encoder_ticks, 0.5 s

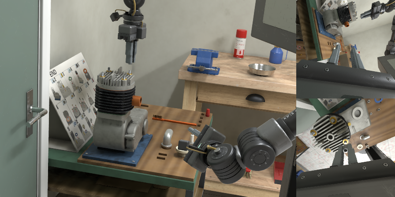R joints 109 17 -124 87 -62 20 -153, 581 -183 1151, 0 1 -100, -73 -68 0, 12. L joints 55 45 -97 64 3 67 -69, 537 225 1031, 1 -100 -9, -53 -8 84, 30. Torso joints 932. Base. Camera 1110 1360 1542, -35 -89 -31, -94 34 8
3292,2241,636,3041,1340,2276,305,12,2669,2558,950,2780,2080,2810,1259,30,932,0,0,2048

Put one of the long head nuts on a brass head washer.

3265,2237,630,3039,1354,2248,310,0,2669,2558,950,2780,2080,2810,1259,30,932,0,0,2048
